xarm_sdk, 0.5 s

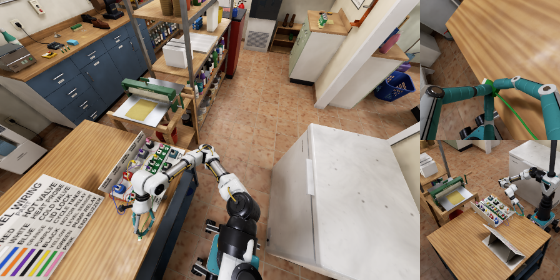R 501 21 68, -7 68 -73, 25 -70 -68, 6, tips 0 -3 197, 13 5 199, -10 4 199. Base. Head -71 56. Camera 182 -74 902, 18 -53 -83, -95 -32 0
arm.set_servo_cartesian([501.0, 20.7, 67.9, -137.1, -6.9, 13.1])
arm.set_gripper_position(29)
arm.move_thumb(0.0, -3.1, 197.3)
arm.move_index(13.0, 5.0, 198.6)
arm.move_middle(-10.4, 4.2, 198.7)
base.move(0.0, 0.0, 0.0)
head.move(-71.4, 55.8)

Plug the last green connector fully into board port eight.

arm.set_servo_cartesian([514.0, -51.5, 196.4, -156.7, -28.5, 52.7])
arm.set_gripper_position(16)
arm.move_thumb(0.0, 4.5, 194.4)
arm.move_index(-8.9, -1.0, 190.6)
arm.move_middle(11.6, -2.9, 189.7)
